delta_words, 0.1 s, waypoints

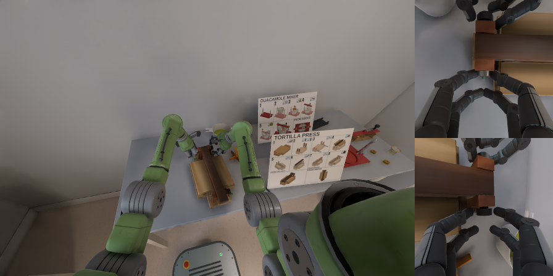R 45 636 512, -43 85 31, -27 -45 85, 34, tips 18 -25 146, 18 25 146, -18 18 144, -18 -18 145. L -79 638 472, 29 95 9, 30 0 -95, 17, tips 18 16 146, 18 -17 146, -18 -5 142, -18 5 142. Base. Camera 730, 0 74 68, 100 0 0

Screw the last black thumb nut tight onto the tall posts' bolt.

R down 1 tipaway 21 tipleft 7 close 1t500500500i500501500m500505502r500494502 L up 1 tipaway 0 close 14t500481491i499531485m500516491r500485492 B500500500
